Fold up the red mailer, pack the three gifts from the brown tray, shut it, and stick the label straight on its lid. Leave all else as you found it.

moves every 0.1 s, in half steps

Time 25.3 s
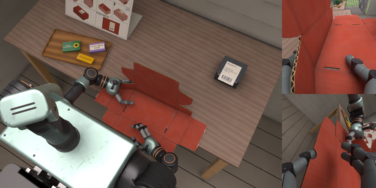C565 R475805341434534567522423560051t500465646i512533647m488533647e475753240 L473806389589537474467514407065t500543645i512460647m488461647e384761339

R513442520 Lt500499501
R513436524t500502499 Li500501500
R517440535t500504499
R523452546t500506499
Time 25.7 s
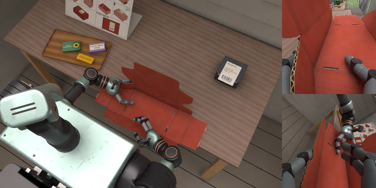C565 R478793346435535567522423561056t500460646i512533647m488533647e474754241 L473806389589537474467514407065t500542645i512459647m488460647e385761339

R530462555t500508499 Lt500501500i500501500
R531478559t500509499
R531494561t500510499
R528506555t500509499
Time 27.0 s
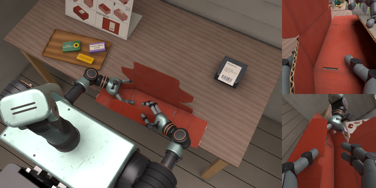C565 R487792362434534567522423560046t500469645i512533647m488533647e484760257 L474806390589537475468515407065t500541645i512457647m488459647e385761339

R502486484502494498500
R497486465t500499500
R493490450t500499500
R495498441t500499500
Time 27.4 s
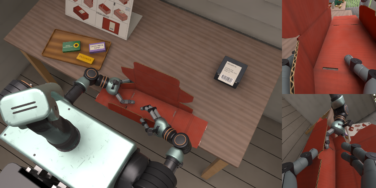C565 R486789354433534566520423560048t500468645i512533647m488533647e484759251 L474806390589537475468515407065t500541645i512458647m488459647e385761339

R505506442t500498500
R522514445
R542516448498498502500
R560518452490498502500
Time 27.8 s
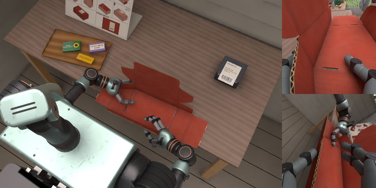C565 R491792342432535565520424561049t500466645i512533647m488533647e491756238 L474806390589537475468515407065t500540645i512457647m488459647e385761339

R571522458479498505500
R579526470460498508500
R579530484446498512500
R580530490435496513500
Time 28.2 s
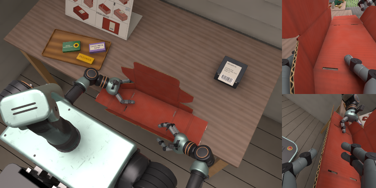C565 R507798336428547551523447581049t500466645i512533647m488533647e510754236 L474806390589537475468515407065t500540645i512457647m488459647e385761339

R578530492435496513500
R577526499442498511500
R569518510452504509500
R551500534473514506500
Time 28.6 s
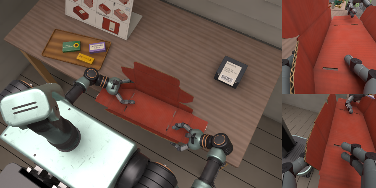C565 R521802335424556533526480595049t500466645i512533647m488533647e523755250 L474806390589537475467515407065t500541645i512457647m488459647e384761339

R532486557490526502500
R505484572498532500500
R485488575500530498500
R462496567500518498500
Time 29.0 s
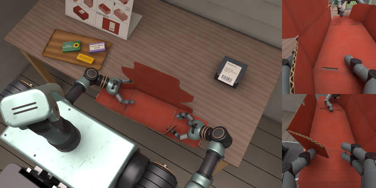C565 R524800347431557544544485589051t500464645i512533647m488533647e522757256 L474806390589537475467515407065t500540645i512457647m488459647e384761339

R445502556500504500500t500502500
R441508540500488500500
R445510526500480500500
R462508512500484500500
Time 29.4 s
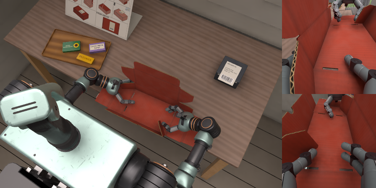C565 R511801357428557539538485591049t500467645i512533647m488533647e512760266 L474806390589537475467515407065t500541645i512457647m488459647e385761339

R482506499
R525502484
R563498471t500500501
R594496464
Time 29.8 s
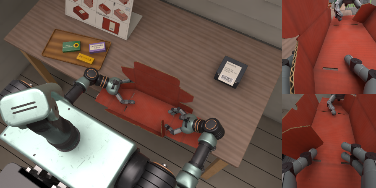C565 R518801353428557538537485592049t500467646i512533647m488533647e515760265 L474806390589537475467515407065t500541645i512457647m488459647e385761339

R605496461
R609498462t500499500
R605498471500502500500
R588502507500508500500
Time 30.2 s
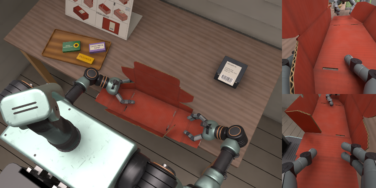C565 R538801346428557539537485592049t500466646i512533647m488533647e532753262 L474806390589537475467515407065t500541645i512457647m488459647e384761339

R566504544500514500500
R526504569500516500500
R490502567500514498500
R454500548500510498500
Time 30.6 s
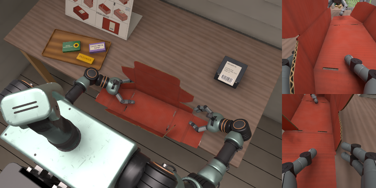C565 R544801358432557546546485587050t500466646i512533647m488533647e534752271 L474807390589537474467514407066t500541645i512457647m488459647e384761339

R432498520
R434500480498496500500
R449500452500486500500
R446502445500482500500
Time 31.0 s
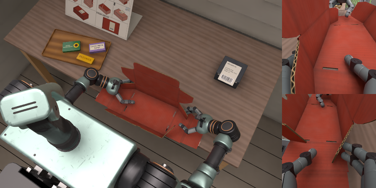C565 R532801353430557543542484589051t500466646i512535647m488533647e527756266 L474807389589537474467514407065t500541645i512458647m488459647e385761339

R435502460500484500500i500498500
R424500482500490500500i500496500
R422500506
R429500528500506502500i500496500
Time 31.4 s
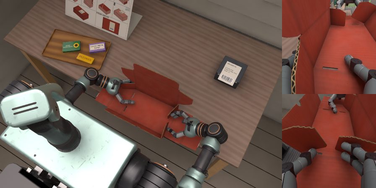C565 R519801350428558539537484591050t500466646i512533647m488533647e518759261 L474807389589537474467514407065t500541645i512458647m488459647e385761339

R441500542500514502500
R456500548500522500500
R471500546498526500500t500500499i500500499
R487498534500518500500i500501499
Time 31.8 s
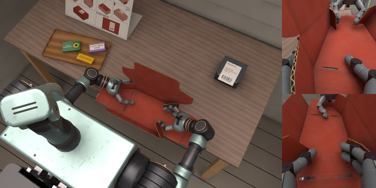C565 R509801359434557548550485585048t500466646i512530647m488533647e506761263 L474807389589537474467514407065t500541645i512458647m488459647e385761339

R502498514500504500500
R521498493500482500500i500503500
R534498475500466500500
R541498472500472500500i500503501
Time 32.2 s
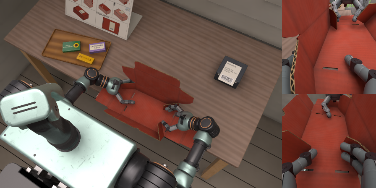C565 R513801357429557540539484591048t500467645i512531646m488533647e511760267 L474807390589537474467514407066t500541645i512457647m488459647e385761339

R540498476t500498501i500503501
R537496479
R538496477t500498501i500502500
R547490471
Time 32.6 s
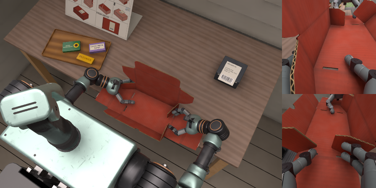C565 R521800352428557539537485592051t500465646i512534647m488533647e519759264 L474807390589537474467514407066t500541645i512457647m488459647e385761339

R559486458500504500500t500501500i500500499
R570490440504518501500t500501500i500499500
R574496424508536499500
R571502420510544500500
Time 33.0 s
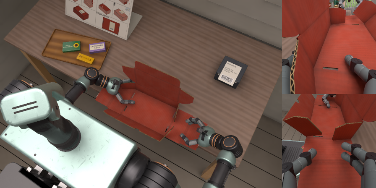C565 R534798341433556549548482586050t500466646i512533646m488533647e530752247 L474807390589537474467514407066t500541645i512457647m488459647e385761339

R564504427510542501500
R548504449506532501500
R529504470504520501500
R512502488502510500500
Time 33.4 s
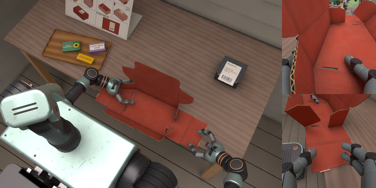C565 R545799329447553566567478571050t500466646i512533647m488533647e536739229 L474807389589537474467514407066t500541645i512457647m488459647e385761339

hold
hold
hold
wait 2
R499502506
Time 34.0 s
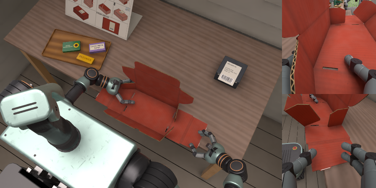C565 R545799329448553567568478570050t500466646i512533647m488533647e536738228 L474807389589537474467514407066t500541645i512457647m488459647e385761339

hold
hold
hold
R501504492505504495500t500495500i500505500m500505500
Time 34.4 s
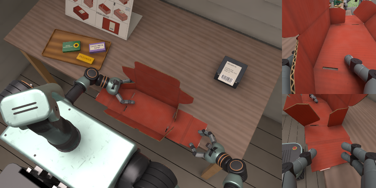C565 R545799329448553567568478570050t500466646i512533647m488533647e536739228 L474807389589537474467514407066t500541645i512457647m488459647e385761339

R501510480512508488500
R500520458523514481500
R502530446532520475500
R504542460531518468500
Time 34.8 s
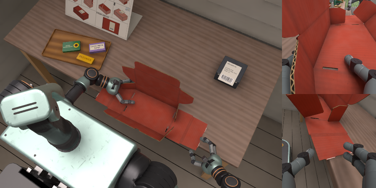C565 R546804320464547581570456557059t500461646i512538647m488537647e533733219 L474807389589537474467514407066t500541645i512457647m488459647e385761339

R505548493523514467500
R506530525513510482500
R508508540502510502500
R511488534492514527500
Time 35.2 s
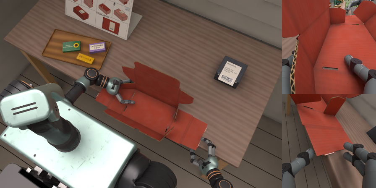C565 R548809324474543586569446548059t500461646i512538647m488538647e525739220 L474807389589537474467514407066t500541645i512457647m488459647e385761339

R509478518487520547500
R507474507485524556500
R505474509485526560500
R502476512485526562500
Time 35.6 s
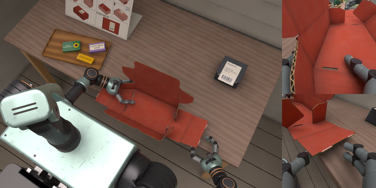C565 R549804326472541587592485537060t500460646i512538647m488538647e528737220 L474807389589537474467514407066t500540645i512457647m488459647e385761339

R498478514485524560500
R494482513483522562500
R490484513483522560500
R484486512481522560500
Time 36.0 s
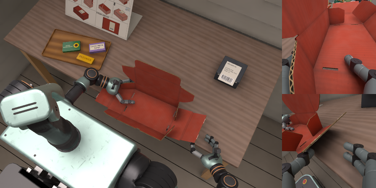C565 R548800328469538587594525523060t500461646i512538647m488538647e530737221 L474807390589537474467514407066t500541645i512457647m488459647e385761339

R477486507477522561500
R471486504477522561500
R469488501477522559500t500500499
R467488503475522559500
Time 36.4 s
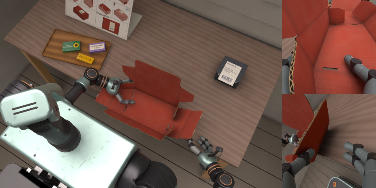C565 R542797329466537586573568499058t500462645i512538647m488538647e529736219 L474807390589537474467514407066t500541645i512457647m488459647e385761339

R463488503475524559500
R461488502475524559500
R459488502475524559500
R453492503475524557500t500498501
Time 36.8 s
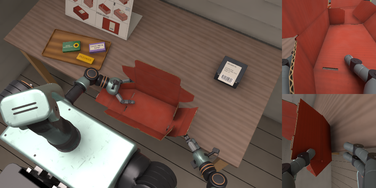C565 R534795329465538586537590476058t500463645i512538647m488538647e526735216 L474807390589537474467514407066t500541645i512457647m488459647e385761339

R445496506475526557500t500497501
R438498507475526557500
R436500509476526555500
R440502511477524547500
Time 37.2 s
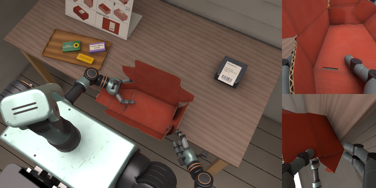C565 R521795330466538586494590458060t500460646i512538647m488538647e517737214 L474807390589537474467514407066t500541645i512457647m488459647e385761339

R450504513480520537500
R459506518486516526500
R462508525489514519500
R473502528493508507500
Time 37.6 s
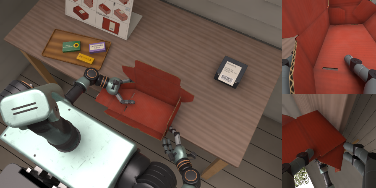C565 R513796334469540586473583452061t500460646i512538647m488538647e504742216 L474807390589537474467514407066t500540645i512457647m488459647e385761339

R487494530497498493500t500501500
R496488528496492483500
R496484526493490477500
R492482525486488474500
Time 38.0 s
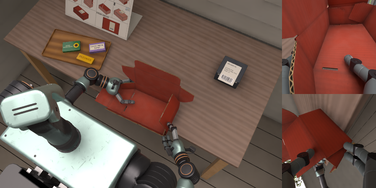C565 R512794337470547583485584448060t500461645i512538647m488540647e500744219 L474807390589537474467514407066t500540645i512456647m488459647e384761339

R488480526480488475500
R488484526473492480500m500497500
R490490525466496487500m500495500
R497498522461494492500t500500501m500494500
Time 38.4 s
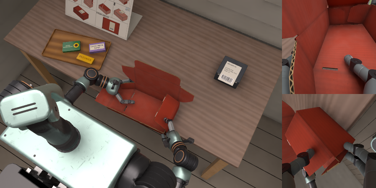C565 R510792341473566570498573431062t500461645i512539647m488542647e494750226 L474807390589537475467515407066t500540645i512456647m488459647e385761339

R499504520458492496500
R499508518464494501500t500502500i500498500m500498500
R500508514471496502500t500505499i500496499m500497499
R501506508482496501500
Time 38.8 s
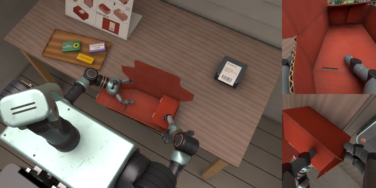C565 R510793343471580553501556417057t500464645i512538646m488539647e489757242 L474807390590537475468515406066t500540645i512456647m488459647e385761339

R501506506t500503500i500495500
Rt500501500i500496500m500499500
Ri500497500
Rt500501500i500496500
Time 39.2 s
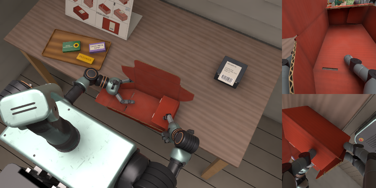C565 R510793343471581552501554416056t500465645i512538646m488538646e489758245 L474807390590537475468515406066t500540645i512456647m488459647e384761339

R501506506492496501500t500504500i500494500m500497500
R500510510486492500500
R502518516476488500500
R501522518470482499500
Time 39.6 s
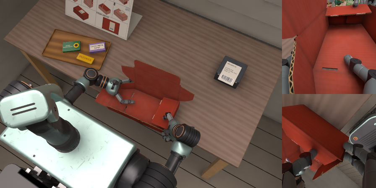C565 R510794344468586540506544411052t500467644i512537647m488536646e488760253 L474807390589537475468515406065t500539645i512456647m488458647e384761339

R498528514474474496500
R495530507485468492500
R492528497494464489500t500503500i500493499m500496500
R493524491502458488500
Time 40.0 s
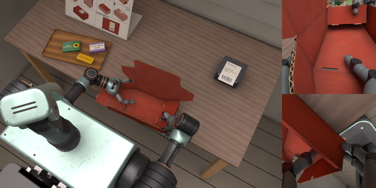C565 R509799345467591526528535411048t500468645i512532646m488535646e486761265 L474807390589537475468514407066t500540645i512456647m488458647e384761339

R494520489508452487500t500505500i500496500
R494518487512446488500i500499501
R496516487514442488500t500507499i500499500m500498499
R500516490514442488500t500507499i500498500m500497500
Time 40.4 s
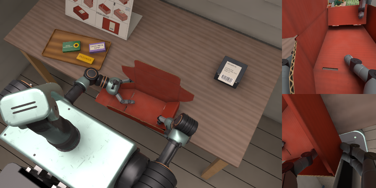C565 R508801343467592522561539431044t500470645i512530646m488532646e484761265 L474807390589537474467514407066t500540645i512456647m488459647e385761339

R504514503512442490500i500495499
R511510518510446489500t500506499i500495499m500496500
R515508533507460491500t500507499i500494499m500495499
R514508539507476495500i500494499m500494499
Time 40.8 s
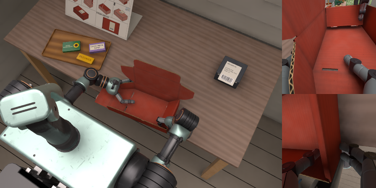C565 R510803345467593517581537454038t500474644i512528646m488531646e486761270 L474807390589537475468515407065t500539645i512456647m488458647e385761339

R512506538504488499500t500503500i500496500m500496500
R511506536t500499500i500497500m500498500
R504506527t500498501
Rt500497501i500498500m500498500
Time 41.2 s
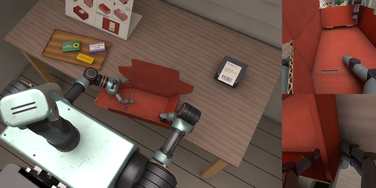C565 R513803350468593516583536458039t500474644i512529646m488532646e489761276 L473807390590537475468515407064t500537644i512454647m488458647e384761339

hold
Ri500498500m500498500
Rt500499500
Ri500498500
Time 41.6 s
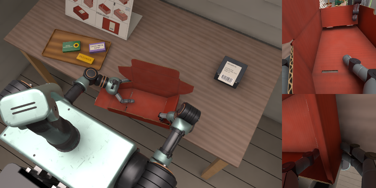C565 R512803351468593516583536458042t500472645i512530646m488534646e489761276 L473807390590537475468515406064t500537644i512454647m488457647e384761339

hold
hold
Rt500502500i500496500m500496500
R505508519502492502500t500508498i500490499m500489499
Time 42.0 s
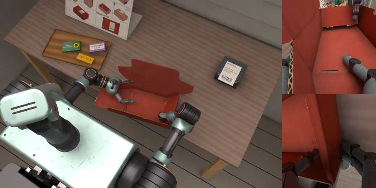C565 R512803351468593516583536458043t500472645i512530646m488534646e489761276 L473807390590537475468515406064t500537644i512454647m488457647e384761339

R518508543502478502500t500519494i500482496m500480496
R523508552502472502500t500519494i500481496m500480496
R515506537i500481496m500480496
R503504519t500512495i500484496m500484497
